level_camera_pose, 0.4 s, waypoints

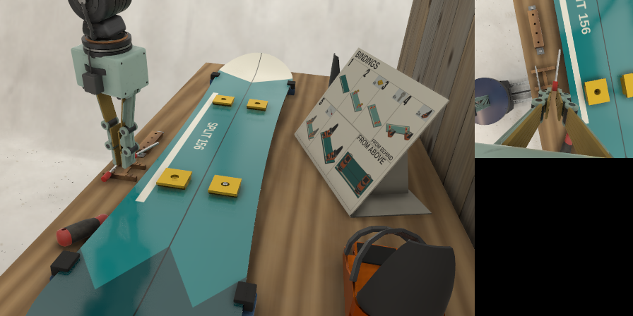R -219 443 848, 4 99 11, 88 1 -48, 12. Base. Camera 483, 3 46 89, 100 -7 0
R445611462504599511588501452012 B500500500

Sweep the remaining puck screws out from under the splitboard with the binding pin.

R446610471506599509553505415000
